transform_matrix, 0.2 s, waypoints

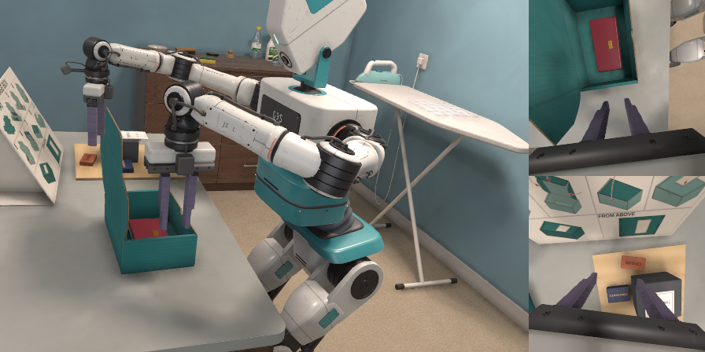R 528 -395 112, 0 1 -100, -39 -92 0, 91. L 490 223 137, 0 0 -100, -100 7 0, 36. Base. Camera 816 1096 625, -48 -80 -37, -88 46 14
right matrix: 0.922 -0.387 -0.003 0.528 -0.387 -0.922 0.006 -0.395 -0.005 -0.004 -1.000 0.112; gripper: 0.091
left matrix: -0.069 -0.998 -0.001 0.490 -0.998 0.069 -0.005 0.223 0.005 0.001 -1.000 0.137; gripper: 0.036
base: 0.000 0.000 0.000

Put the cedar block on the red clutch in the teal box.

right matrix: 0.938 -0.346 0.000 0.536 -0.346 -0.938 -0.002 -0.436 0.000 0.002 -1.000 0.092
left matrix: -0.069 -0.998 -0.001 0.490 -0.998 0.069 -0.004 0.223 0.004 0.001 -1.000 0.137
